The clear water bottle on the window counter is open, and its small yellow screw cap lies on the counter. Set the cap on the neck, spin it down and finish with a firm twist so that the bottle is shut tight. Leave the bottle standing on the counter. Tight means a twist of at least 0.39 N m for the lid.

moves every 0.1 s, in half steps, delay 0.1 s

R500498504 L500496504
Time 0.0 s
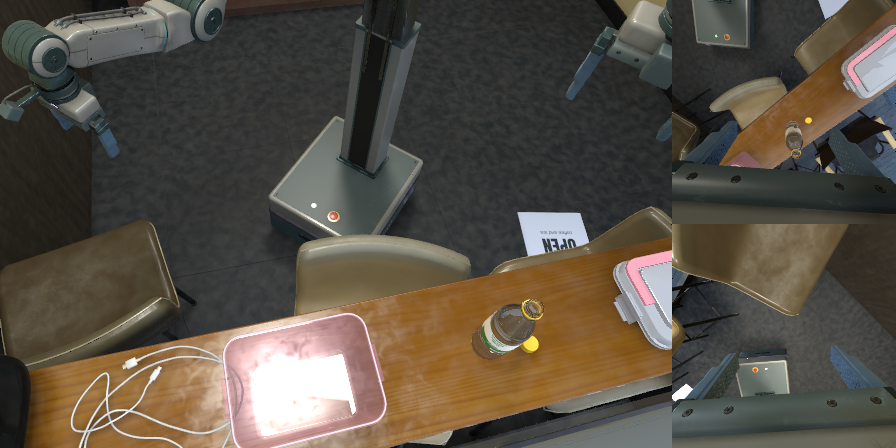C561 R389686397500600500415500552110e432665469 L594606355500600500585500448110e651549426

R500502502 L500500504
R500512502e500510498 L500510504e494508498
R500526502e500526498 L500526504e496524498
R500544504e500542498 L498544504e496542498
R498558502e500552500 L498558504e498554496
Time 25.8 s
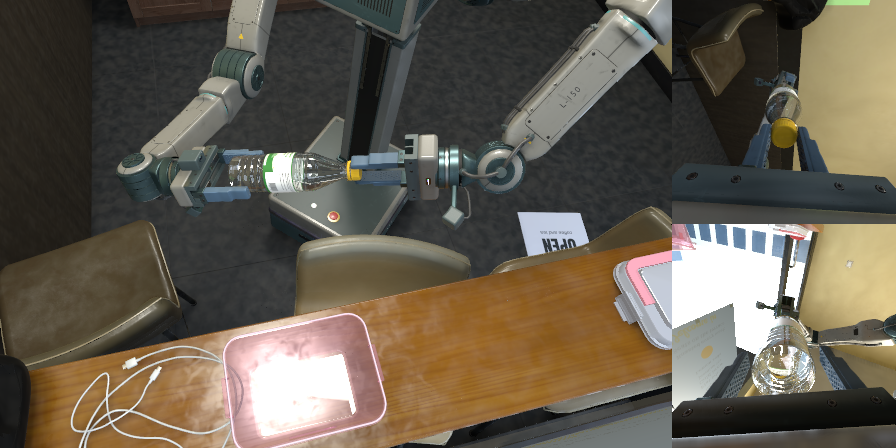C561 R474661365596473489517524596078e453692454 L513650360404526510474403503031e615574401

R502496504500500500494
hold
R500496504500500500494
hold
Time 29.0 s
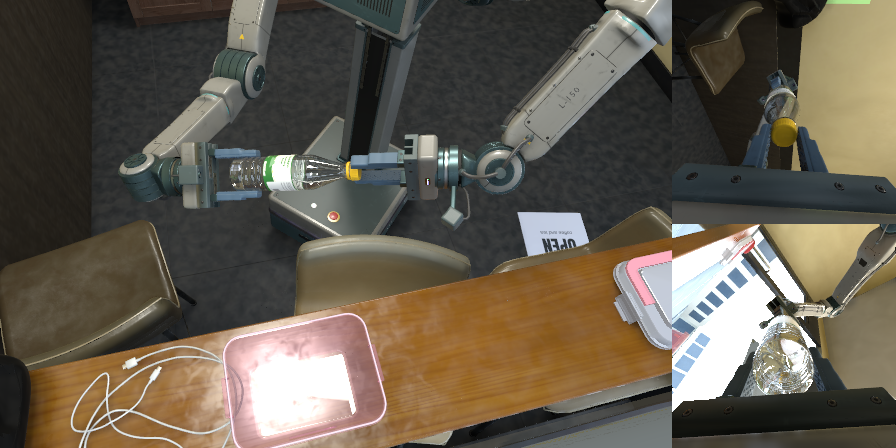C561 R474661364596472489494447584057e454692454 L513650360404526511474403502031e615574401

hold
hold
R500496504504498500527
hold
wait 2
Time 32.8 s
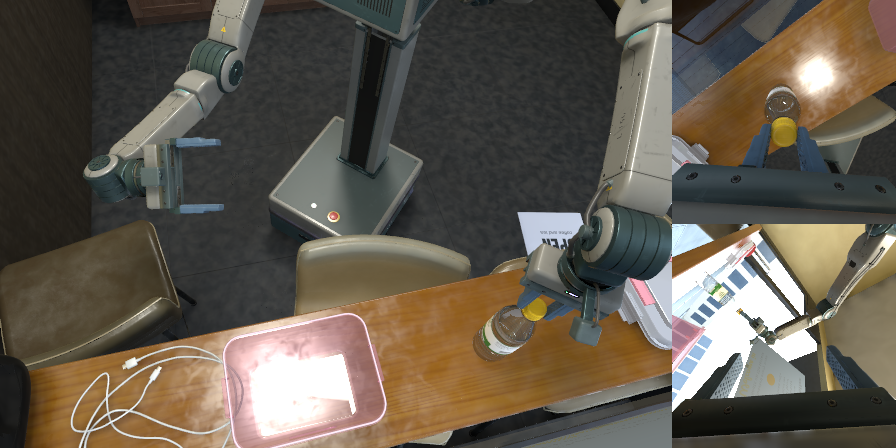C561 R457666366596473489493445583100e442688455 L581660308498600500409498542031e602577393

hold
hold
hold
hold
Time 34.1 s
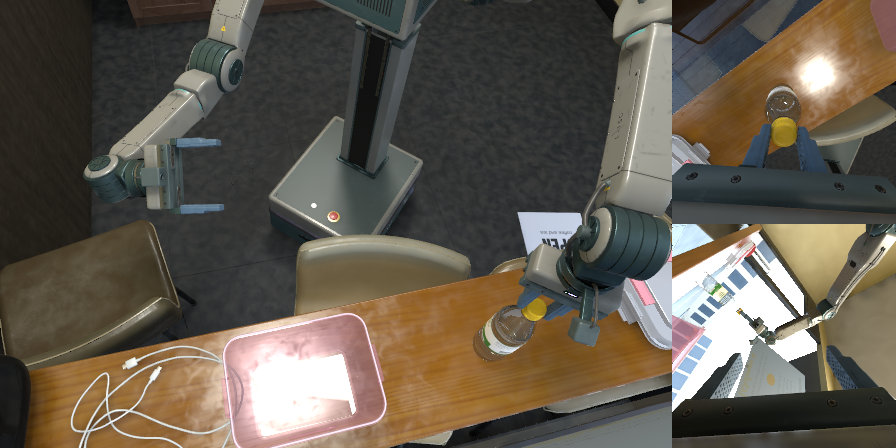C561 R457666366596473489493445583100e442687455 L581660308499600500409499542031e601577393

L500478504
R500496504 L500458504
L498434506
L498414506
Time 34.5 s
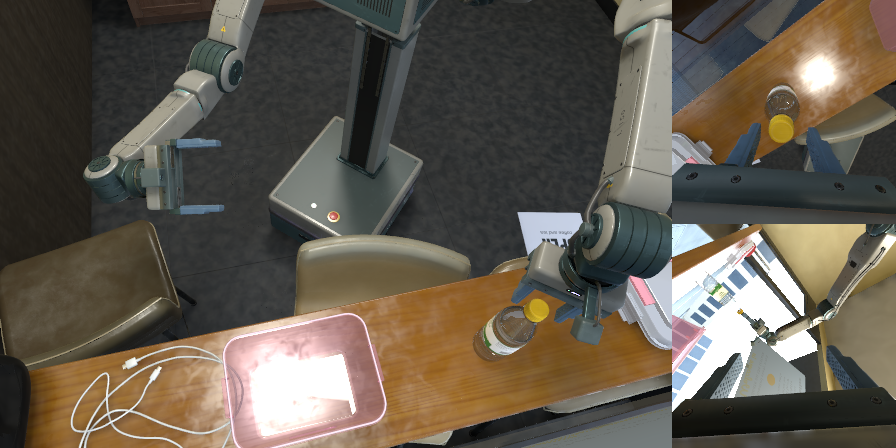C561 R457666366596473489493445583100e442687455 L581657308500600500409500542055e601577394

L498404506
L500404504
L500416504
L500432504
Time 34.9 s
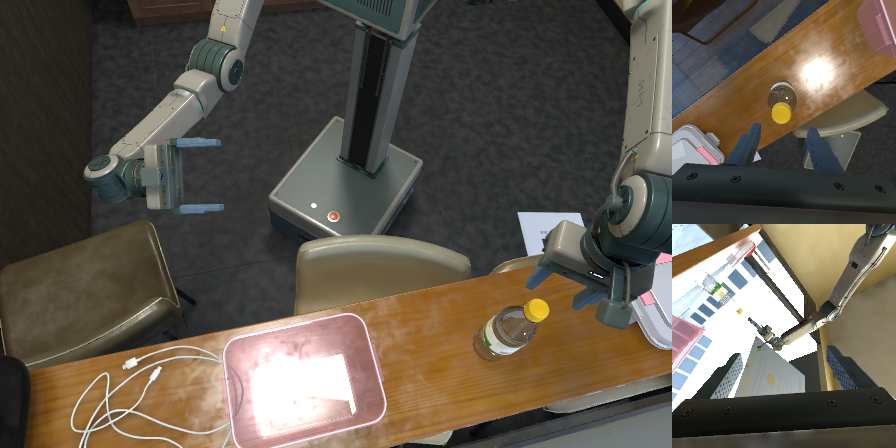C561 R457666366596473489493445583100e442687455 L581641308500600500409500542055e600572397

L498456504
hold
hold
hold
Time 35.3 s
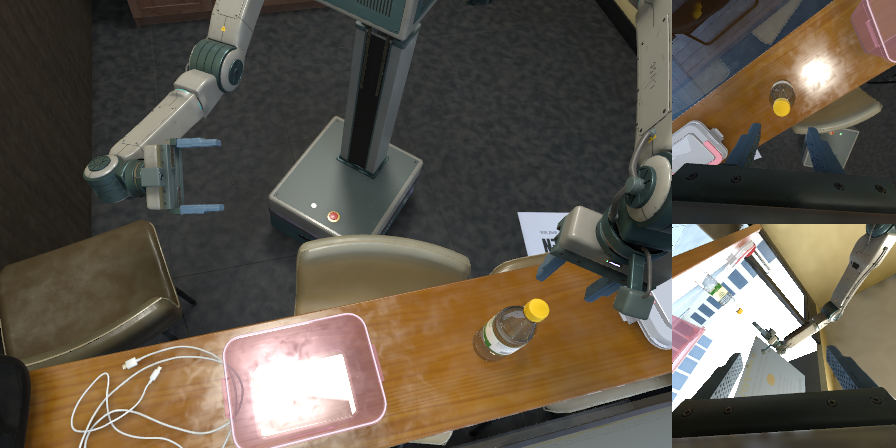C561 R457666366596473489493445583100e442687455 L581636308500600500409500542055e599571397

hold
hold
hold
hold
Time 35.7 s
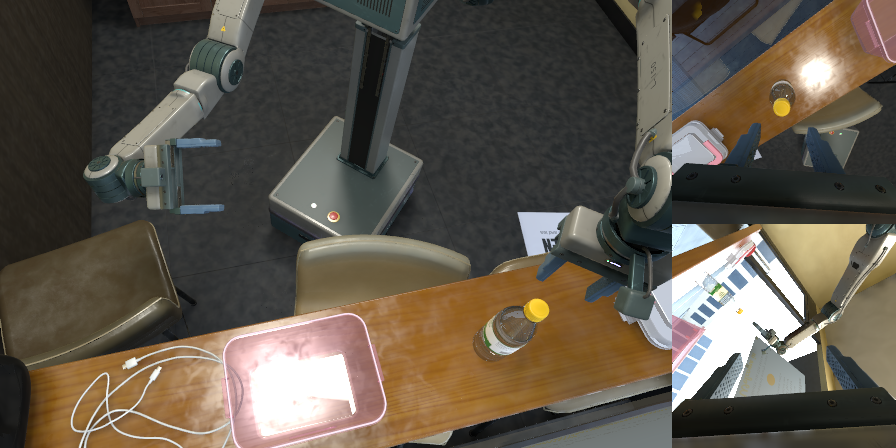C561 R457666366596473489493445583100e442687455 L581636308500600500409500542055e599571397

hold
hold
hold
hold
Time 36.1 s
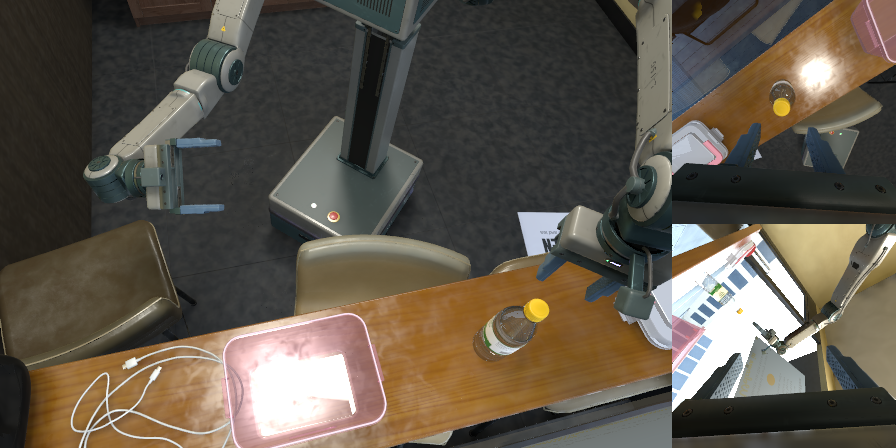C561 R457666366596473489493445583100e442687455 L581636308500600500409500542055e599571397

done
